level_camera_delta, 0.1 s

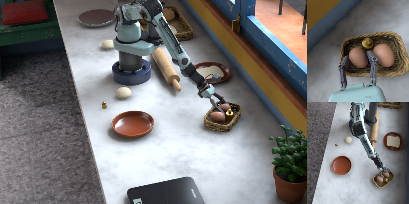R 222 1105 1614, 65 72 -26, -37 0 -93, 51. Camera 1137, -2 55 83, 100 4 0

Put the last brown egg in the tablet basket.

R498474501500500500500
